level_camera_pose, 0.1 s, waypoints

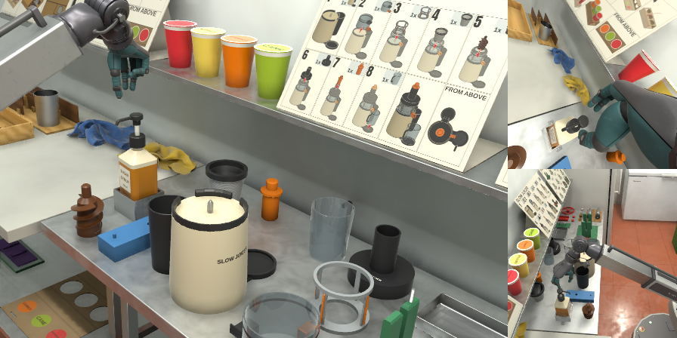R -278 388 1268, 0 100 0, 15 0 99, 46, tips 15 17 122, 23 78 123, 6 78 123, -9 32 79, -18 32 70. Base. Camera 711, 2 41 91, 100 -6 0
R430597567500600500515500599046t500500500i500500500m500500500r500500500l500500500 B500500500

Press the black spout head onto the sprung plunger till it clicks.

done
